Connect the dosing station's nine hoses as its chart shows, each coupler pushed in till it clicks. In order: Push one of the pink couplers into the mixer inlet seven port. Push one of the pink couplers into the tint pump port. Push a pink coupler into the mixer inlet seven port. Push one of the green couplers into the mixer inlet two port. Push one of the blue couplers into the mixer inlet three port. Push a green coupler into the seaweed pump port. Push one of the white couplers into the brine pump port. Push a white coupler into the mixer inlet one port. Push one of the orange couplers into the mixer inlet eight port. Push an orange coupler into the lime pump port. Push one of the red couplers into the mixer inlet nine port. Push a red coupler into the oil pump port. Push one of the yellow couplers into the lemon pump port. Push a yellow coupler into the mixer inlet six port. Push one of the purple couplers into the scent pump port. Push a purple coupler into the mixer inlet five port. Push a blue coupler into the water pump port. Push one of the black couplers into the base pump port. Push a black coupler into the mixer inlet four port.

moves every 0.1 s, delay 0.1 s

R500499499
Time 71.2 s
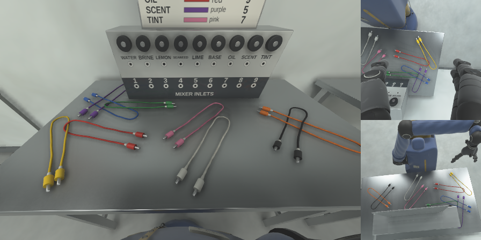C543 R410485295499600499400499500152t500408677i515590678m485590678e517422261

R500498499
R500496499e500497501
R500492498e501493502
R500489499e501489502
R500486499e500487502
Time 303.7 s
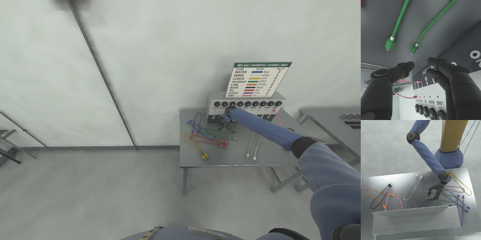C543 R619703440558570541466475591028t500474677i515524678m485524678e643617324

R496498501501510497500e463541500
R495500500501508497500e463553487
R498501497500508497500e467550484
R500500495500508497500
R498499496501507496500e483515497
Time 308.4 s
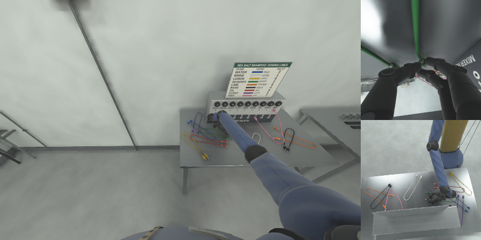C543 R623715441579561494527474593000t500490674i515520678m485501673e601645330

R498480498t500507498i500485495m500501501e497499502
R499488498t500510496i500483494m500498499e498497504
R499494499t500508497i500485495m500500499
Rt500507497i500487495m500501500
hold
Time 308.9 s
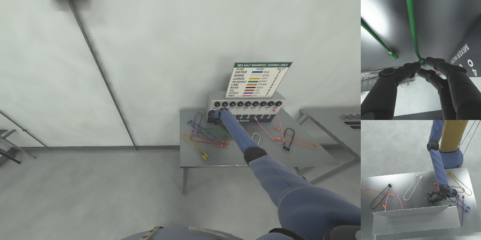C543 R623708441579562494527474593000t500489675i515519678m485502674e601646329

hold
R497497498500497500500
R496496497500493500500
R495495497500488500500
R495494497500483500500
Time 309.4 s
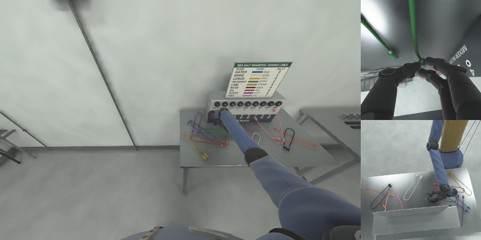C543 R622707441579561500520474594000t500489675i515519678m485503674e604647326

R494495496500481500500t500509496i500484494m500498499
R494494497500481500500t500512495i500482494m500496499
R493495499500481500500t500514493i500480492m500494497
R493496500500481500500t500517492i500478491m500493496
R493496501500482500500t500519491i500476490m500491496
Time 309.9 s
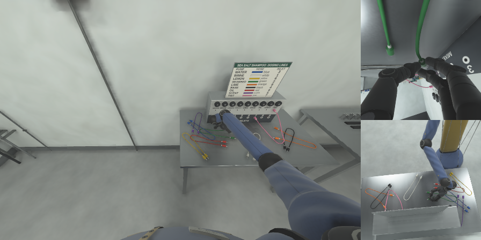C543 R619705441575561525489473596000t500489675i515519678m485502674e619645320

R493496501500482501500t500520489i500475489m500491495e549451505
R494497502499481501500t500520490e550448502
R494497502499480501500i500474489m500491496e546447500
R493497503499480502500m500491496
R493497504500480502500
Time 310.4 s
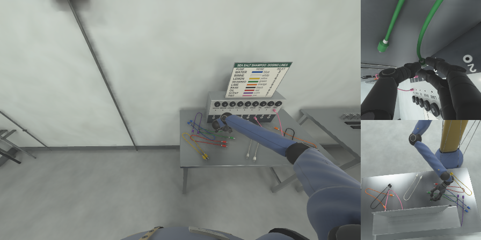C543 R615705443563560550456474586000t500490675i515519678m485500673e643622320

R493497505500480502500
R494497506500480501500
R495496508500480501500
R495495509500480501500
R494494511500480501500
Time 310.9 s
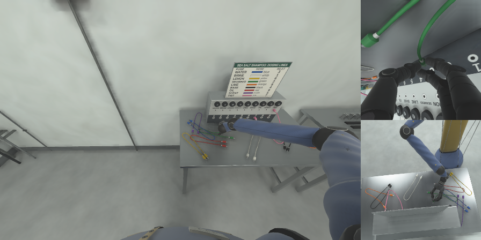C543 R611705447542560568429474566000t500490675i515519678m485500674e656597322

R494494513500480501500
R494493517501480501500e508481498
R496491520501480501500e506484499
R496491519500482501500i500473488e504490499
R497492515500486501500e502493500
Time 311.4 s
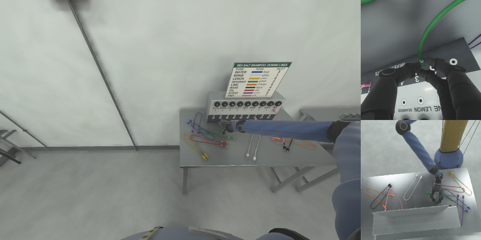C543 R607703455515560578411474537000t500490675i515519678m485500674e661586321

R498494509501492501500e500497501
hold
Rt500517492i500475489m500494496
Rt500511496i500480492m500498499
Rt500506498i500484494m500502501
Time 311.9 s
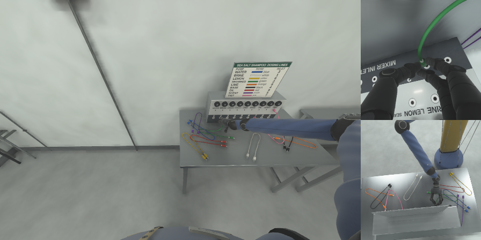C543 R606701459504560580407473525000t500490675i515519678m485500674e662583321

hold
hold
hold
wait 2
R498498501
R497498503
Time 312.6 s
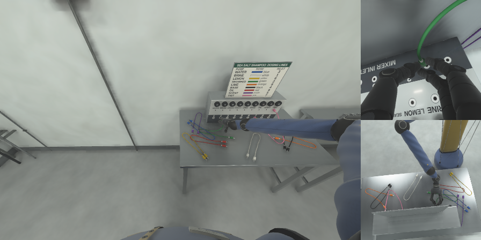C543 R606701460504560580407473525000t500488676i515519678m485502675e662583321

R496498504
R496498504499500500500
R497497503
R498497503
R499497504
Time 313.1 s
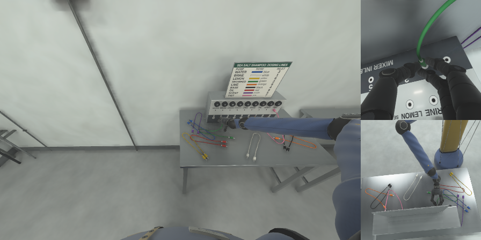C543 R605701462504561579407473525000t500488676i515519678m485502675e660584323

R499498504
R499498504
R499498504
R499498503
R499498503
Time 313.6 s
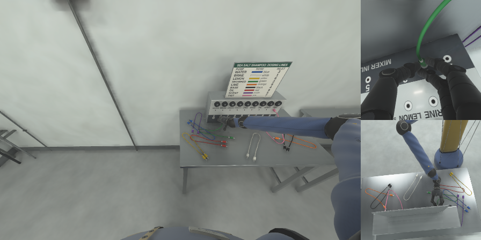C543 R605701465504561579407473525000t500488676i515519678m485502675e659584324

R499498503
R499498504t500509496i500483493m500499499
R499498505t500512495i500482492m500497498
R498498505t500515493i500480491m500495497
R498498504t500517492i500478491m500493497
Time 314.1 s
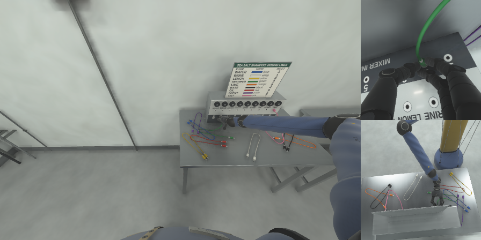C543 R605701467504561579407473525000t500488676i515518678m485501674e658585325

Rt500519490i500476489m500492496
Rt500521489i500474488m500491495
R499498502
hold
Rm500492496
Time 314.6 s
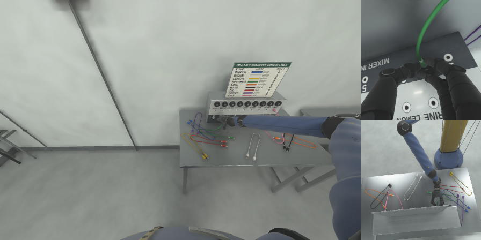C543 R605701467504561579407473525000t500489675i515518678m485499673e658585325

Rt500515493i500481492m500494497
R498498501t500504498i500494498m500498499
R498498499t500499500i500501500m500501500
Rt500498500i500502500m500502500
R499498498t500497500i500503500m500504500
R498499496t500495500i500504500m500506501e498499502
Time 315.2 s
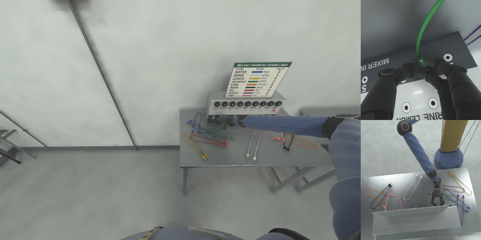C543 R605701467504561579407473525001t500486676i515520678m485500673e658585325

R497499495501499500500t500491500i500507500m500515503
R496499496i500504500m500516504
R497499496t500495501i500499500m500513503
Ri500496500m500508502
hold
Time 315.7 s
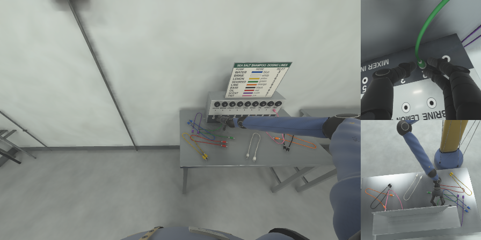C543 R604702466503560580407473524021t500477677i515524678m485519677e658584325

Rt500505500i500496500m500497501
Ri500495500
Rt500505500i500495500
Rt500505500i500495500m500495500
Rt500505500i500495500m500495500
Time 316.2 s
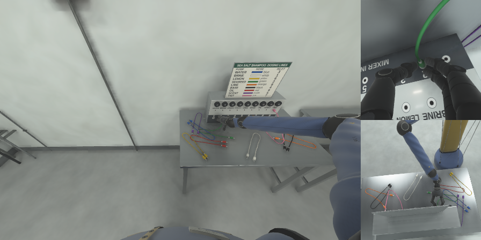C543 R604702466503560580407473524012t500482677i515518678m485516678e658584325

Rt500500499i500495500m500495500
Rt500499500i500499500m500494500
Rm500494500
R499499499t500507498i500496498m500497498
hold
